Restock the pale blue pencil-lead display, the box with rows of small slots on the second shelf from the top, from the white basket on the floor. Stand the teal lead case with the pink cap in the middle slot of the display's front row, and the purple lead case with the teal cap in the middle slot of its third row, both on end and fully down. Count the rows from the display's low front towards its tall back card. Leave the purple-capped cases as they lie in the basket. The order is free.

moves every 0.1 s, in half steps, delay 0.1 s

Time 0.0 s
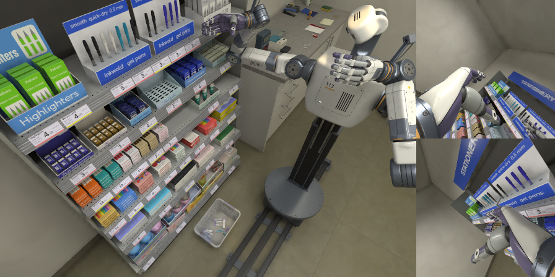C549 R502601477457506410410491543096t515488623i521606624m504606625r487607622l472604602e530670554 L589598414410493543540529587096t515512623i521394624m504394625r487393622l472396602e650665354

hold
Lm500502500
Li498500500m500519499r500511501l500502501
Li496500500m500544485r500542494l502524507
Li495500500m502556462r502564467l506554496
Li496500500m502543456r503553448l507562468
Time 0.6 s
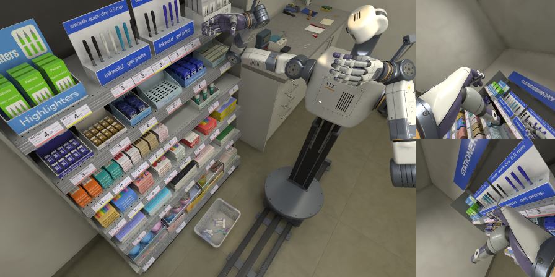C549 R502601477457506410410491543096t515488623i521606624m504606625r487607622l472604602e530670554 L589598414410493544540529587087t515512623i518395624m504426618r487420621l473409608e650665354

Lm502519467r502525453l504540454
Lr501504475
Lm500501493l500500485
Lm500500496r500500498l501500497
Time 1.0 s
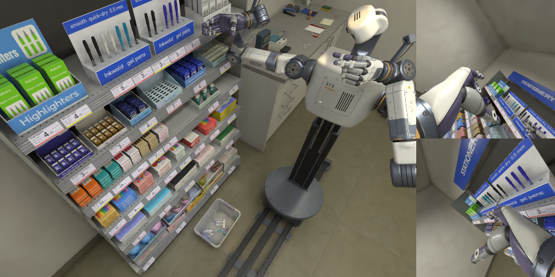C549 R502601477457506410410491543096t515488623i521606624m504606625r487607622l472604602e530670554 L589598414410493544540529587072t515512623i515395624m506456578r490460569l478461564e650665354

Rm500498500 Lr500500498l501500496
Ri498500500m500481499r500489501l500498501 Ll500499497
Ri496500500m500456485r500458494l502476507 Ll501500498
Ri495500500m502444462r502436467l506446496 Ll500500499
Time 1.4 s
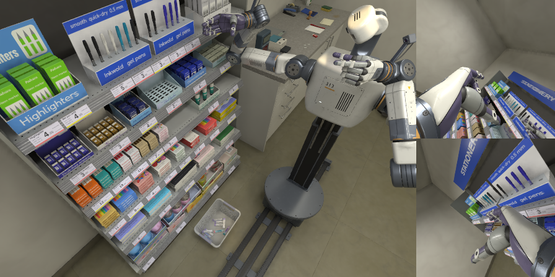C549 R502602477457506410410491543096t515488623i520606624m504595625r487601622l472603603e530670554 L589598414410493544540529587072t515512623i515395624m506456575r490460566l478461560e650665354

Rm502457456r503447447l507438468
Ri498500500m502481467r502475452l504460454
Rm501495486
Rm500498493l501500485
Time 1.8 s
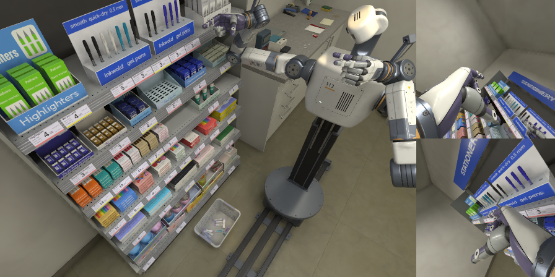C549 R502602477457506410410491543071t515488623i516604624m506544580r490540570l478538570e530670554 L589598414410493543540529587072t515512623i515395624m506456575r490460566l478461560e650665354

Rm500500495r500500498l501500497 Lt500499501i500502501
R501504487500498502500l501500498 L491508498500498498500t500488501i500516499
R505510468503496503500 L476522493497498495500i500516500
R508518443506492507500l500500498 L457540489495496489500t500486501
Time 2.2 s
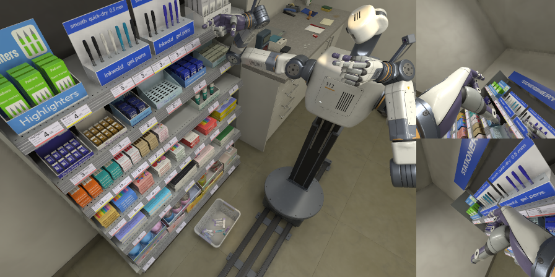C549 R502602476457506410410490542072t515488623i516605624m506544574r490540567l479539562e530670554 L588599414410494543539529587063t515508624i515405625m506456575r490460566l478461560e650665354

R511526422508488510500l500500498 L441554482493492485500i500511487
R516540404512482516500 L430572481492490481500t500497498i501512484
R522556395515474523500 L421588479489490478500t500494493i501510485e501536504
R525572400519468529500 L420600481487492476500t500490486i501509494e507536503
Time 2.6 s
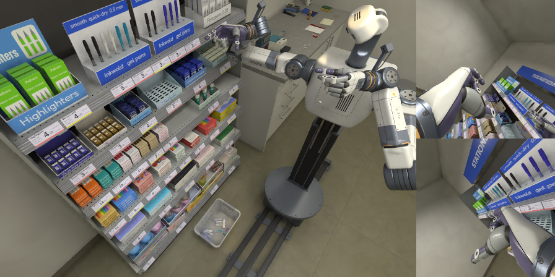C549 R505608460465509407408480532072t515488623i516605624m506544574r490540567l478539560e530666555 L576611411408506538538530588043t515496624i516422611m506456575r490460566l478461560e649670355

R526586412524462534500 L422604482487492476500t501489483i501508498e505536503
R525594429527456537500 L429610487485492477500t501490487i501505500e503536505
R524596450530454541500 L434614490485492477500t501490494i500503500e500538508
R522596470528454541500e537594510 L443618492483494477500t499497500i500503499m500500499e506538509
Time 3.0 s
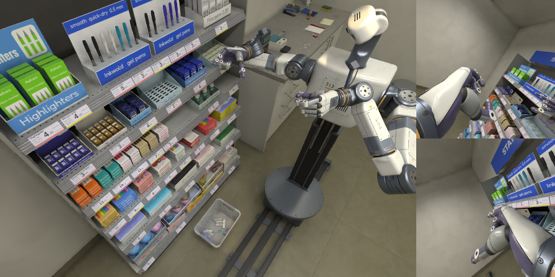C549 R511625443488520403410456502072t515488623i516605624m506544574r490540567l478539560e531676554 L561633407408524532538532587025t517483607i517430608m506456575r490460566l478461560e650678356

R522596487528456541500 L448622495482496475500t500492498i501511496m500500497r500499498l501500498e504538507
R520590500525458538500 L458616497483498477500t500498499i499500500m500501500r500499500l501500500e506534507
R516576509522462534500 L469604499483498481500t501498499i500497501m500500501e504528507
R513570513521466530500e537498537 L476598501486498483500t501500500r500500501l500500501e504526507
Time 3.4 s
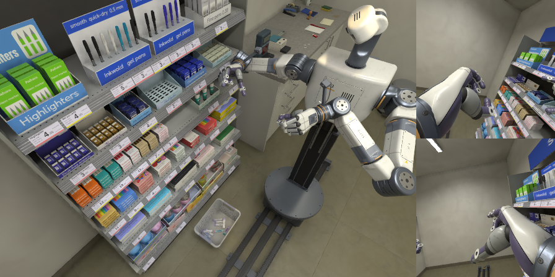C549 R516645440508537407429437468072t515488623i516605624m506544574r490540567l478539560e539690558 L552657406413541526542536583016t516476606i518435606m506457573r490459565l479461559e651685358

R510568518521468528500e530510522 L478594503486500483500e504524507
R511568522521468528500e523536503 L480594504486502483500e504524507
R514572528521466530500 L485600505483502481500e506526507
R518580533524460536500 L488614509481504480500e506528509
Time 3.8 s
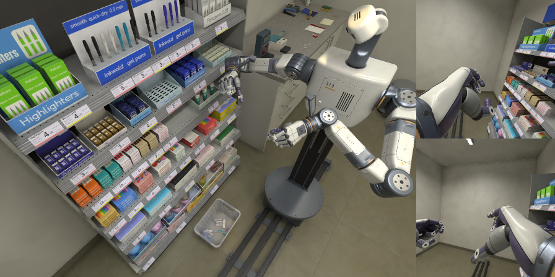C549 R519659444519552417451432446072t515488623i516605624m506544574r490540567l478539560e546693563 L548677406418553521546539580018t517476606i517430608m506456575r490460566l479461560e651690359

R519588541525456539500 L492624512481504478500e507530511
R521592549528454541500 L499630515479506478500e508532510
R520594555528454541500 L504630518479508478500e510532510
R519594559530456541500 L511630520479510478500e511532512
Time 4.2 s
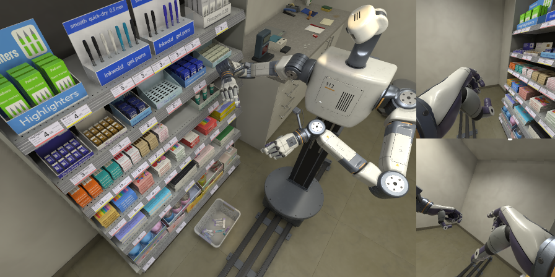C549 R523677453524571434488435425072t515488623i516605624m506544574r490540567l478539560e549702560 L547702409428567515555543572018t517476606i517430608m506456575r490460566l479461560e653696361

R520594561529456539500 L517628521479510480500e509528512
R521596565531456540500 L524628525479512480500e511530512
R521598567531456540500 L528628526477514479500e511530512
R520596569530456541500 L535622529477516479500e511528514
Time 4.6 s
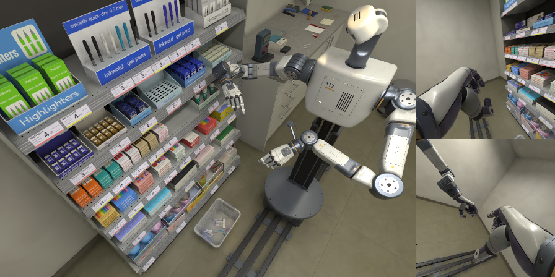C549 R527696466519588456527452417072t515488623i516605624m506544574r490540567l478539560e552704562 L551728413439578510566544561018t517476606i517430608m506456575r490460566l479461560e655703363

R520596573530456541500 L541622530479516480500e511528514
R520596573530456541500 L546618533479518480500e513528513
R520596573530456541500 L550614532480518482500e511528514
R523598575531456540500 L550602532482518484500e511524514
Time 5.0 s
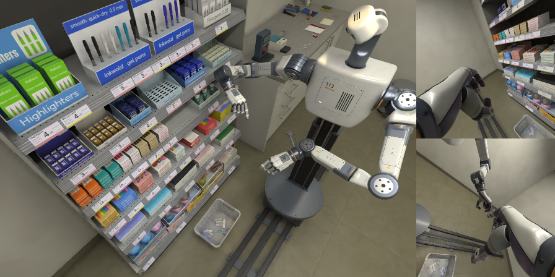C549 R531716481503597477561480423072t515488623i516605624m506544574r490540567l478539560e558705565 L560752419451587503578542546018t517476606i517430608m506456575r490460566l479461560e657708366

R522596573529458539500 L545588529484516485500e509520512
R521586567526462533500 L538568522487514489500e507514511
R519574557523466530500 L531552518490510490500e506512507
R514558546518472525500 L523536513494508493500e505508505
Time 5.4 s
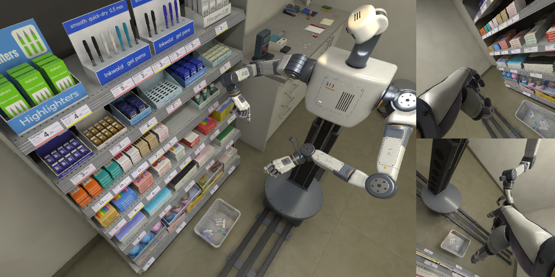C549 R534734496483598494581511443072t515488623i516605624m506544574r490540567l478539560e567705570 L568769424459591499586539533018t517476606i517430608m506456575r490460566l479461560e659713369

R510546537515478519500 L514524509497506495500e503506503
R508532525511486512500 L507512503e500502500
R506522517506492509500
R502510508503496505500 L500500500
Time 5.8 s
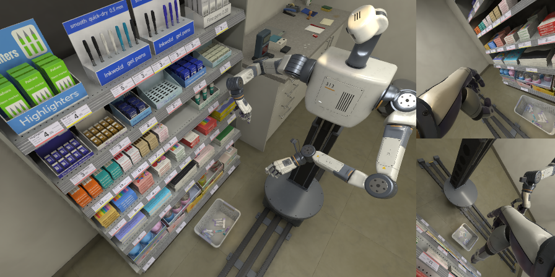C549 R536743503471596499586526456072t515488623i516605624m506544574r490540567l478539560e573703574 L571773425462592498588537529018t517476606i517430608m506456575r490460566l479461560e660714369

hold
R500500500
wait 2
B501500498
B504500493
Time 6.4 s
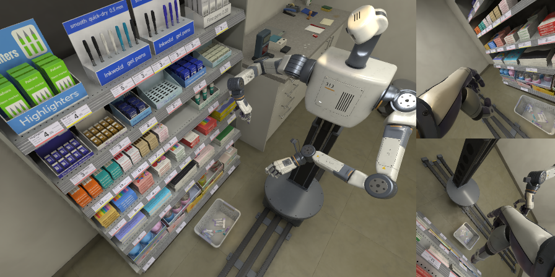C549 R536744504469595500586528457072t515488623i516605624m506544574r490540567l478539560e574703574 L571773425462592498588537529018t517476606i517430608m506456575r490460566l479461560e660714369

B507500487
B511500480
B515500474
B520501467
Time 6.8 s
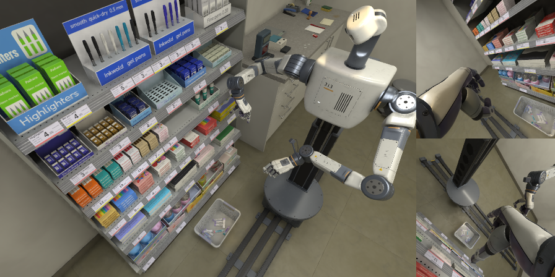C549 R535744506469595501584528454072t515488623i516605624m506544574r490540567l478539560e576703575 L568773426462592499589537526018t517476606i517430608m506456575r490460566l479461560e654714367

B524502462
B527502456
B531503451
B536505445
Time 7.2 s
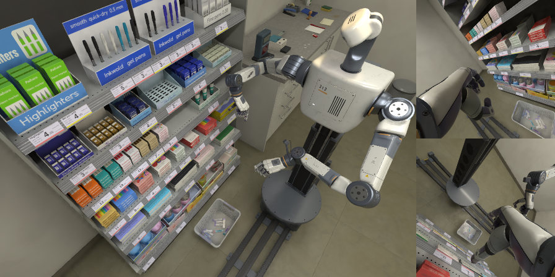C549 R532744511470595504579528445072t515488623i516605624m506544574r490540567l478539560e581703575 L556773428462592504591537516018t517476606i517430608m506456575r490460566l479461560e635714360

B541508440
B544511436
B548513432
B552517428
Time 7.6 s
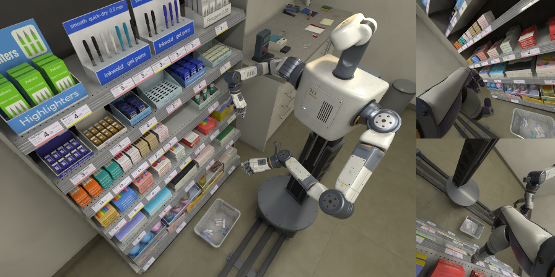C549 R530744517471595509568527432072t515488623i516605624m506544574r490540567l478539560e589703572 L539773431463592510593537500018t517476606i517430608m506456575r490460566l479461560e605714350

B554522425
B556526422
B558530419
B558535418
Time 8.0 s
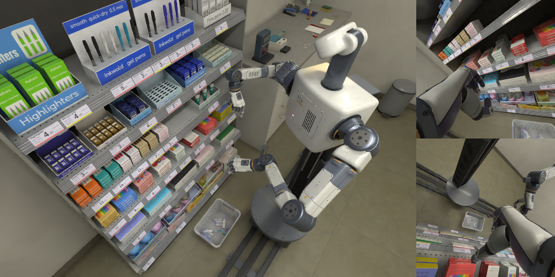C549 R530744520474595516551527418072t515488623i516605624m506544574r490540567l478539560e600703560 L519773434466592518590537479018t517476606i517430608m506456575r490460566l479461560e566714340

B558541415
B557545413
B555549414
B552553414
